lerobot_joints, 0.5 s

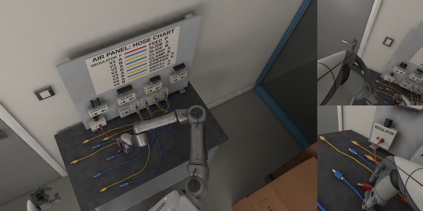R joints 79 67 -79 114 -119 50 -98, 589 -125 9, -3 33 -94, 100 3 -2, 13, tips 16 30 122, 18 71 124, 7 47 80, -11 44 72. L joints 102 110 -64 109 -53 59 -115, 463 277 447, 15 -79 -59, -97 -24 8, 13, tips 16 -30 122, 18 -72 123, 7 -47 80, -11 -43 71. Torso joints 529. Base. Camera 10 137 1598, 36 -35 -87, -66 -75 2
{"right_j1.pos": 78.8, "right_j2.pos": 66.7, "right_j3.pos": -79.0, "right_j4.pos": 113.7, "right_j5.pos": -118.5, "right_j6.pos": 50.1, "right_j7.pos": -98.1, "right_grip.pos": 12, "right_thumb_x.pos": 16.3, "right_thumb_y.pos": 29.9, "right_thumb_z.pos": 122.1, "right_index_x.pos": 17.8, "right_index_y.pos": 70.9, "right_index_z.pos": 123.7, "right_middle_x.pos": 6.7, "right_middle_y.pos": 46.7, "right_middle_z.pos": 80.4, "right_ring_x.pos": -11.0, "right_ring_y.pos": 43.7, "right_ring_z.pos": 71.5, "left_j1.pos": 101.6, "left_j2.pos": 110.3, "left_j3.pos": -64.2, "left_j4.pos": 109.1, "left_j5.pos": -53.1, "left_j6.pos": 59.4, "left_j7.pos": -115.5, "left_grip.pos": 12, "left_thumb_x.pos": 16.3, "left_thumb_y.pos": -30.3, "left_thumb_z.pos": 122.5, "left_index_x.pos": 17.7, "left_index_y.pos": -71.6, "left_index_z.pos": 123.5, "left_middle_x.pos": 7.0, "left_middle_y.pos": -46.7, "left_middle_z.pos": 79.6, "left_ring_x.pos": -10.9, "left_ring_y.pos": -43.4, "left_ring_z.pos": 71.0, "t1.pos": 529.3, "forward.pos": 0.0, "left.pos": 0.0, "turn_left.pos": 0.0}

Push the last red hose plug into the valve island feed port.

{"right_j1.pos": 78.1, "right_j2.pos": 65.5, "right_j3.pos": -79.1, "right_j4.pos": 113.5, "right_j5.pos": -120.2, "right_j6.pos": 50.2, "right_j7.pos": -97.0, "right_grip.pos": 10, "right_thumb_x.pos": 16.3, "right_thumb_y.pos": 32.9, "right_thumb_z.pos": 122.7, "right_index_x.pos": 18.1, "right_index_y.pos": 68.4, "right_index_z.pos": 123.8, "right_middle_x.pos": 6.6, "right_middle_y.pos": 47.0, "right_middle_z.pos": 80.0, "right_ring_x.pos": -11.0, "right_ring_y.pos": 43.8, "right_ring_z.pos": 71.5, "left_j1.pos": 101.6, "left_j2.pos": 110.3, "left_j3.pos": -64.2, "left_j4.pos": 109.0, "left_j5.pos": -53.1, "left_j6.pos": 59.4, "left_j7.pos": -115.6, "left_grip.pos": 12, "left_thumb_x.pos": 16.7, "left_thumb_y.pos": -30.4, "left_thumb_z.pos": 122.5, "left_index_x.pos": 17.7, "left_index_y.pos": -72.0, "left_index_z.pos": 123.7, "left_middle_x.pos": 7.0, "left_middle_y.pos": -46.9, "left_middle_z.pos": 79.3, "left_ring_x.pos": -11.0, "left_ring_y.pos": -44.2, "left_ring_z.pos": 70.5, "t1.pos": 529.2, "forward.pos": 0.0, "left.pos": 0.0, "turn_left.pos": 0.0}
